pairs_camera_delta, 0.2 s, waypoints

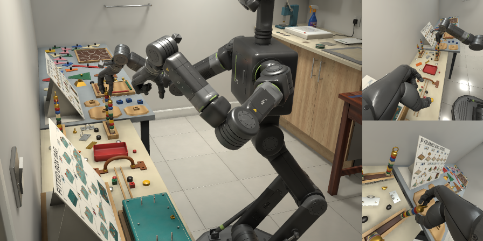R -352 -137 1879, -1 91 41, -76 -27 59, 28, tips 15 25 125, 24 68 126, 7 68 126, -10 41 64, -22 40 57. L -91 -90 1312, 22 71 67, 84 20 -50, 29, tips 15 -16 124, 15 -78 125, 6 -44 74, -10 -41 66, -22 -39 59. Base. Camera 826, 1 -91 -41

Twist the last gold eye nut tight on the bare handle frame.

R: position x=+0 y=+0 z=+0 rotation rx=-0.4 ry=-23.8 rz=-10.4 grip=-1 thumb thumb_x=+0 thumb_y=+1 thumb_z=+0 middle middle_x=+0 middle_y=+0 middle_z=+0 ring ring_x=+0 ring_y=+0 ring_z=+1 little little_x=+0 little_y=-1 little_z=+1 | L: position x=+0 y=+0 z=+0 rotation rx=-0.1 ry=+0.0 rz=+0.0 grip=+1 thumb thumb_x=+0 thumb_y=+0 thumb_z=+0 index index_x=+0 index_y=+0 index_z=+0 middle middle_x=+0 middle_y=+0 middle_z=+0 ring ring_x=+0 ring_y=+0 ring_z=+0 little little_x=+0 little_y=+0 little_z=+0 | base forward=+0 left=+0 turn_left=+0.0
